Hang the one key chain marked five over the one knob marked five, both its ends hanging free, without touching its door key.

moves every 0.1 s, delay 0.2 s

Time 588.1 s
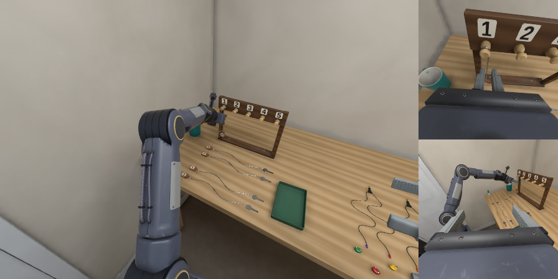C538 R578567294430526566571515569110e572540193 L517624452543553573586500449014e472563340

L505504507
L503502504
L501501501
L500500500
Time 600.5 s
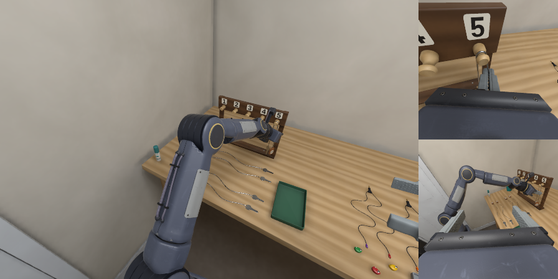C538 R578567294430526566571515569110e572540193 L581628420565553554564500423001e495564336

hold
hold
hold
hold
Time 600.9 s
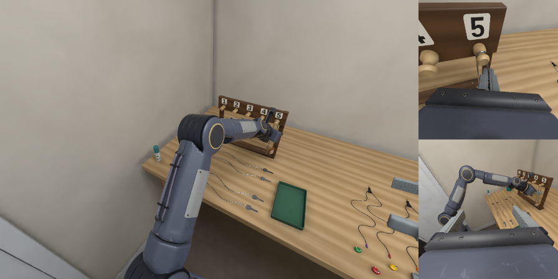C538 R578567294430526566571515569110e572540193 L581628420565553554564500423001e495564336

hold
hold
hold
hold
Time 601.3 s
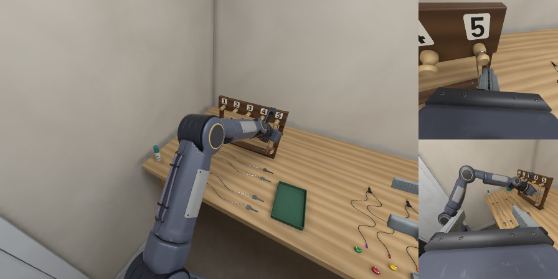C538 R578567294430526566571515569110e572540193 L581628420565553554564500423001e495564336

hold
hold
hold
hold
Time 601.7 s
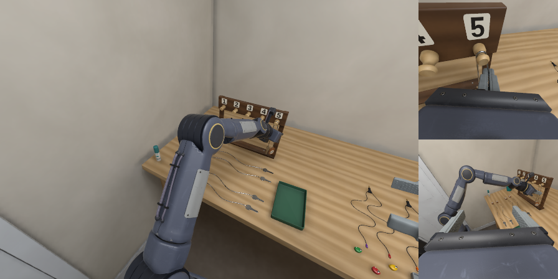C538 R578567294430526566571515569110e572540193 L581628420565553554564500423001e495564336

hold
hold
hold
hold
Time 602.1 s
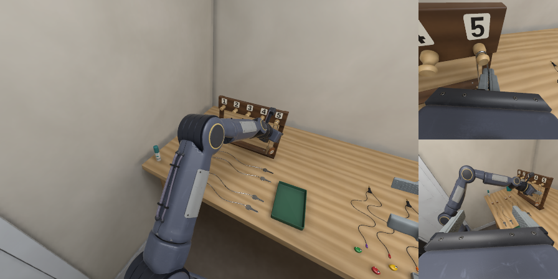C538 R578567294430526566571515569110e572540193 L581628420565553554564500423001e495564336

hold
hold
L500499499500500500512
hold
